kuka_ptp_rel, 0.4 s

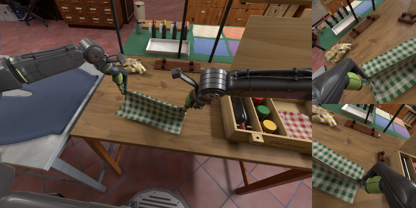R joints 100 33 -107 116 68 -71 110, 444 -58 87, -19 26 -94, 93 -27 -26, 0, tips 20 42 125, 18 52 126, 7 45 63, -10 43 56, -22 42 51. L joints 90 52 -95 93 87 -61 31, 524 222 86, -29 -10 -95, -93 25 25, 0, tips 14 -40 125, 17 -52 126, 7 -45 63, -10 -43 56, -22 -42 51. Torso joints 365. Base. Head 8 50. Camera 99 12 530, 63 9 -77, 14 -99 0

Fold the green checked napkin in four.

R: PTP_REL {A1 -2.86, A2 -0.55, A3 -0.94, A4 -5.21, A5 -1.80, A6 2.90, A7 -3.29}
L: PTP_REL {A1 -2.65, A2 -4.15, A3 0.09, A4 -6.79, A5 0.01, A6 2.11, A7 -2.76}
